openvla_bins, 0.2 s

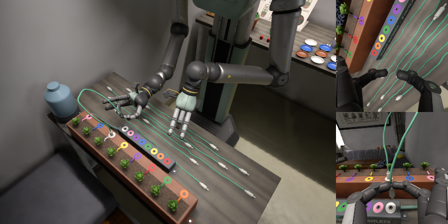R -197 18 942, -60 65 -47, -80 -47 37, 1, tips 0 -12 129, 23 95 136, 0 7 131, -23 94 136. L 41 56 920, -28 88 39, 14 -36 92, 17, tips 0 18 129, 23 -101 130, 0 -16 131, -23 -101 130. Base. Camera 855, 0 -64 -76

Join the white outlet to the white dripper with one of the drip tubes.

132 134 130 125 125 127 0 128 128 128 128 128 128 128 128 128 128 128 128 164 140 134 134 155 134 34 128 128 128 128 128 128 128 128 128 128 128 128 128 128 128
